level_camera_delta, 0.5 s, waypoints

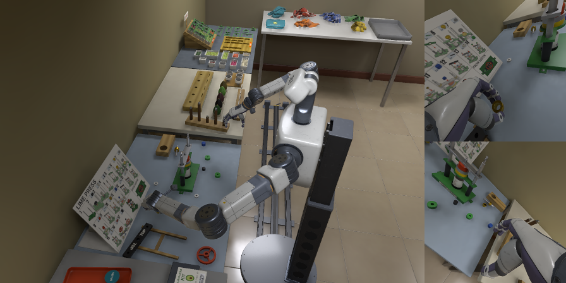R 151 1141 1620, 0 100 5, -100 0 5, 81, tips 15 -1 124, 24 95 125, 6 95 125, -10 40 66, -21 39 59. L -239 1264 1085, 17 97 15, 66 0 -75, 22, tips 15 -25 124, 24 -61 125, 6 -61 125, -10 -42 57, -22 -41 51. Base. Camera 2088, 1 62 79, 100 -2 0

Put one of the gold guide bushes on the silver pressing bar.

R500500500500500500499t500500500i500501500m500501500r500500500l501500500 L522401540499500500484t501484496i499508498m499508497r500499499l501501500 B500500500
